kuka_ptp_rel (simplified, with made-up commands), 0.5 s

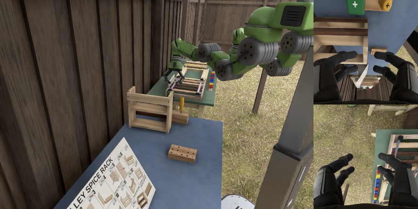R joints 27 27 57 31 121 147 57, 577 -449 344, 6 -1 -100, 80 59 4, 60, tips 19 -38 146, 18 38 147, -18 38 146, -18 -38 147. L joints -13 48 45 1 42 -147 104, 605 151 316, -25 34 -91, -80 -60 0, 35, tips 18 25 131, 18 -26 131, -18 -26 131, -18 26 130. Torso joints 822. Base. Camera -334 1042 790, 70 -57 -43, -62 -78 3

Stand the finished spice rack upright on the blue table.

R: GRIP(59.9)
L: PTP_REL {A1 -0.39, A2 2.37, A3 -1.77, A4 0.17, A5 1.63, A6 -1.97, A7 1.76}
